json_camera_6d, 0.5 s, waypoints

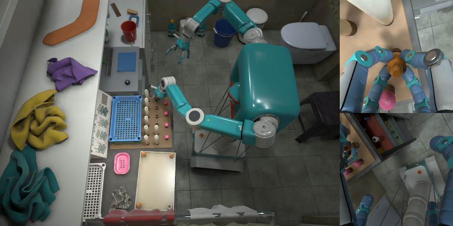R 46 -361 1367, -35 55 76, 92 4 40, 126, tips 0 -75 122, 58 0 123, 0 77 121, -58 0 123. L -83 -104 1433, -35 32 88, -49 -86 12, 17, tips 0 16 123, 15 0 123, 0 -15 123, -16 0 123. Base. Camera 1316, 1 -42 -91
{"right": {"position": [0.046, -0.361, 1.367], "rotation": [-0.192, -0.834, 0.518, 0.916, 0.037, 0.400], "gripper": 0.126, "thumb": [0.000, -0.075, 0.122], "index": [0.058, 0.000, 0.123], "middle": [0.000, 0.077, 0.121], "ring": [-0.058, 0.000, 0.123]}, "left": {"position": [-0.083, -0.104, 1.433], "rotation": [-0.800, 0.386, -0.458, -0.487, -0.865, 0.122], "gripper": 0.017, "thumb": [0.000, 0.016, 0.123], "index": [0.015, 0.000, 0.123], "middle": [0.000, -0.015, 0.123], "ring": [-0.016, 0.000, 0.123]}, "base": [0.000, 0.000, 0.000]}

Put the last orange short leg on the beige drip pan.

{"right": {"position": [0.046, -0.362, 1.367], "rotation": [-0.192, -0.834, 0.518, 0.916, 0.038, 0.400], "gripper": 0.126, "thumb": [0.000, -0.075, 0.122], "index": [0.057, 0.000, 0.123], "middle": [0.000, 0.077, 0.121], "ring": [-0.057, 0.000, 0.123]}, "left": {"position": [-0.057, -0.049, 1.361], "rotation": [-0.639, 0.566, -0.521, -0.686, -0.725, 0.053], "gripper": 0.002, "thumb": [0.000, 0.006, 0.118], "index": [0.001, 0.001, 0.116], "middle": [0.000, 0.000, 0.115], "ring": [-0.003, 0.001, 0.117]}, "base": [0.000, 0.000, 0.000]}
